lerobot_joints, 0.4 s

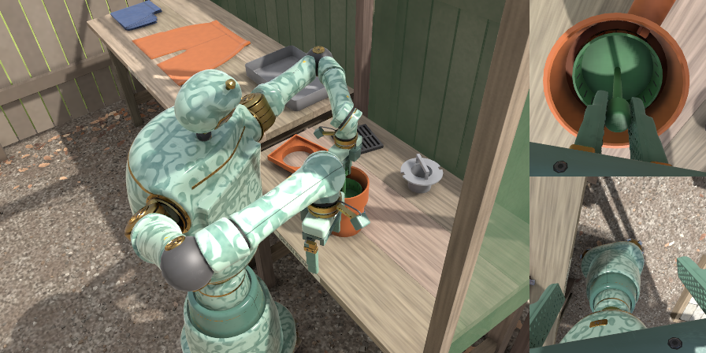R joints 134 31 -100 97 -98 118 -155, 442 -131 436, 0 0 -100, 0 -100 0, 110. L joints 122 81 -117 139 123 -104 76, 318 319 226, -2 1 -100, 25 97 0, 21. Torso joints 320. Base. Camera 710 -743 1250, -40 63 -67, 88 46 -10
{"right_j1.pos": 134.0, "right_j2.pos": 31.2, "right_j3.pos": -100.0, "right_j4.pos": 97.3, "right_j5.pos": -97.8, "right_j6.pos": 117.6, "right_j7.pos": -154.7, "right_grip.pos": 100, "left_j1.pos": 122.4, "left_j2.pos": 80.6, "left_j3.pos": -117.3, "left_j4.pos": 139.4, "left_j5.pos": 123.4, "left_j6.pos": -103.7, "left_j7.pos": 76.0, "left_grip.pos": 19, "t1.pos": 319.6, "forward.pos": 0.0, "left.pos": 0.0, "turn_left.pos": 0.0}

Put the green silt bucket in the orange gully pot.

{"right_j1.pos": 133.9, "right_j2.pos": 31.2, "right_j3.pos": -100.1, "right_j4.pos": 97.3, "right_j5.pos": -97.8, "right_j6.pos": 117.5, "right_j7.pos": -154.6, "right_grip.pos": 100, "left_j1.pos": 114.2, "left_j2.pos": 78.3, "left_j3.pos": -124.0, "left_j4.pos": 137.4, "left_j5.pos": 106.9, "left_j6.pos": -91.5, "left_j7.pos": 72.1, "left_grip.pos": 0, "t1.pos": 320.1, "forward.pos": 0.1, "left.pos": 0.2, "turn_left.pos": 0.0}
